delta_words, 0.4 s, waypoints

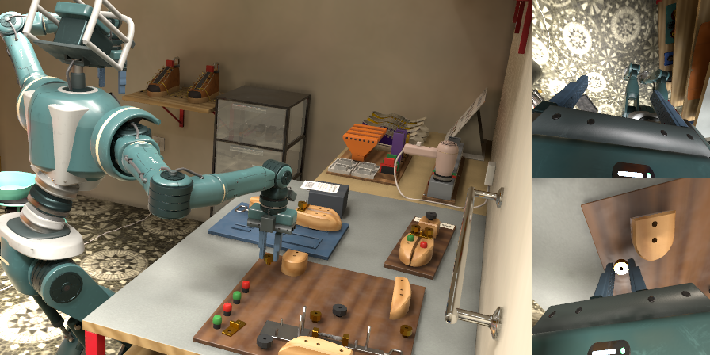R 57 673 1384, 0 100 -1, 95 0 -31, 24. L -473 412 2006, 0 100 0, 70 0 -72, 110. Base. Camera 728, 2 32 95, 100 -7 0

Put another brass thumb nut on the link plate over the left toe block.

R right 23 up 72 away 69 ccw 37 close 6 L right 0 B500500500
